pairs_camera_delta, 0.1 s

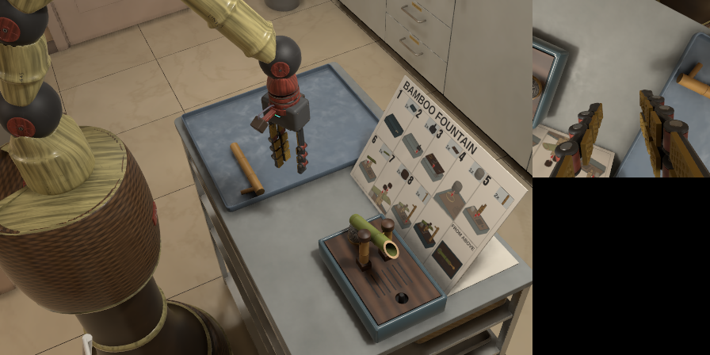R 57 -39 1322, 11 68 72, -76 -40 50, 42. Base. Camera 1135, -12 -69 -72

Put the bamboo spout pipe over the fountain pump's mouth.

position x=-38 y=-37 z=+41 rotation rx=-0.7 ry=-9.8 rz=-10.0
